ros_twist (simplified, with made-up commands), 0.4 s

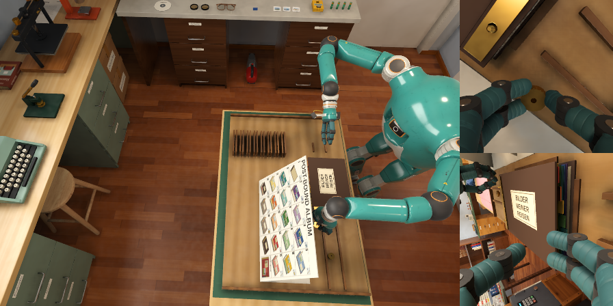R 476 3 913, 20 84 -51, -14 -49 -86, 20, tips 0 -19 145, 12 18 147, -12 18 146. L 640 341 860, 0 0 -100, -42 91 0, 13, tips 0 15 145, 12 -13 146, -12 -16 147. Base. Camera 1051 547 2002, -10 -47 -88, -98 21 0

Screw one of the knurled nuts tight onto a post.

right_twist: {linear: {x: 0.000, y: 0.000, z: 0.000}, angular: {x: 0.00, y: 0.00, z: 0.00}}
right_gripper: {position: 0.020}
right_thumb: {thumb_x: 0.000, thumb_y: 0.000, thumb_z: 0.000}
right_index: {index_x: 0.000, index_y: 0.000, index_z: 0.000}
right_middle: {middle_x: 0.000, middle_y: 0.000, middle_z: 0.000}
left_twist: {linear: {x: -0.008, y: -0.016, z: 0.045}, angular: {x: 0.01, y: -0.02, z: -0.15}}
left_gripper: {position: 0.000}
left_thumb: {thumb_x: 0.000, thumb_y: 0.000, thumb_z: 0.000}
left_index: {index_x: 0.000, index_y: 0.000, index_z: 0.000}
left_middle: {middle_x: 0.000, middle_y: 0.000, middle_z: 0.000}
cmd_vel: {linear: {x: 0.000, y: 0.000}, angular: {z: 0.000}}
